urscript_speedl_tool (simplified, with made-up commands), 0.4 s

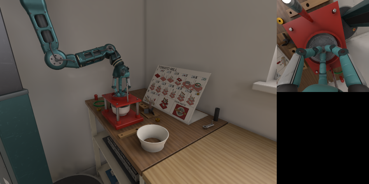R -103 266 768, -4 99 -14, -95 1 30, 8, tips 0 -11 150, 13 7 153, -10 5 150. Base. Camera 420, 0 32 95, 100 1 0

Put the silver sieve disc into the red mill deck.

speedl(in_tool([-0.002, 0.000, 0.009, 0.00, 0.00, 0.00]), a=5)
rq_move(240)
set_thumb([0.000, -0.046, 0.026])
set_index([0.072, 0.041, 0.052])
set_middle([-0.060, 0.033, 0.041])
set_base([0.000, 0.000, 0.000])
